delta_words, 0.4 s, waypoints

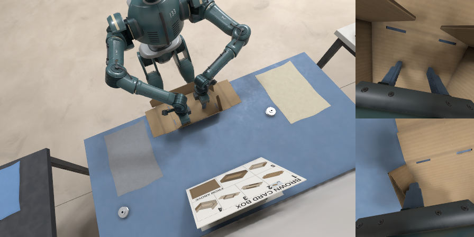R -74 941 422, 0 100 0, -36 0 93, 0. L 32 981 554, -1 100 0, 36 0 -93, 60. Base. Camera 1776, -10 90 42, 99 11 0

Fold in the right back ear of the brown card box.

R left 38 down 1 away 16 open 1 L down 7 tipaway 0 open 1
